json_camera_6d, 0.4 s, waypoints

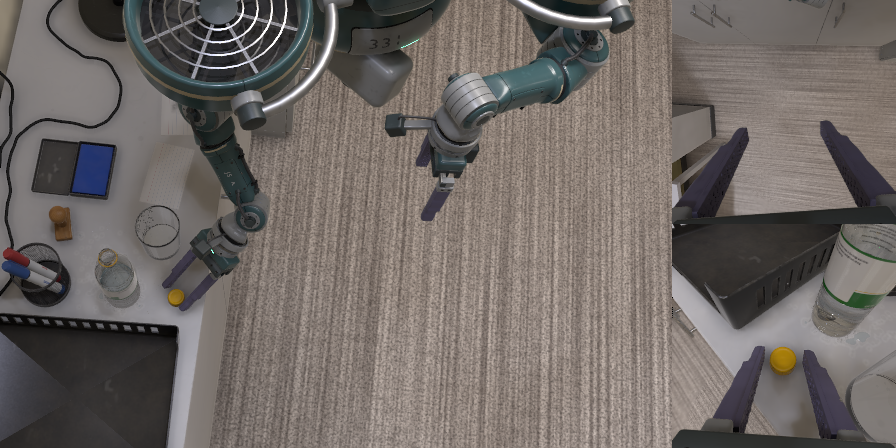R -288 126 1881, -63 65 43, -61 -75 24, 42. L 132 -55 1530, -17 45 88, -5 -89 45, 80. Camera 1844, 6 -35 -94
{"right": {"position": [-0.288, 0.126, 1.881], "rotation": [-0.479, 0.114, -0.871, -0.614, -0.752, 0.239], "gripper": 0.042}, "left": {"position": [0.132, -0.055, 1.530], "rotation": [-0.984, -0.035, -0.175, -0.047, -0.893, 0.448], "gripper": 0.080}}

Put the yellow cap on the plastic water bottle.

{"right": {"position": [-0.288, 0.128, 1.887], "rotation": [-0.480, 0.114, -0.870, -0.614, -0.752, 0.240], "gripper": 0.042}, "left": {"position": [0.132, -0.055, 1.529], "rotation": [-0.984, -0.036, -0.175, -0.047, -0.893, 0.447], "gripper": 0.080}}
